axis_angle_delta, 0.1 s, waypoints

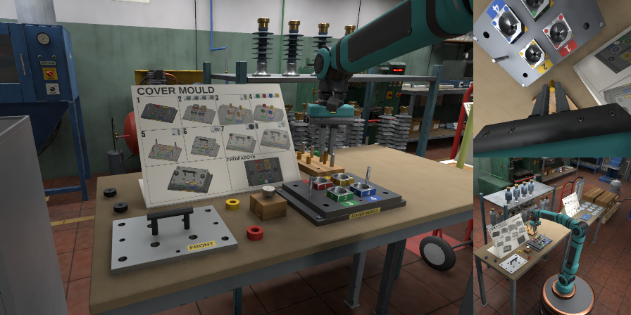R 533 -238 99, 0 -1 -100, 64 77 -1, 12. Base. Camera 81 434 315, 75 -60 -30, -62 -78 1

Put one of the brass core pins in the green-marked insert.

position: -8.0 7.6 0.0; rotation: 0.07 -0.06 -1.00 3.5; gripper: 0.0
base: 0.0 0.0 0.0
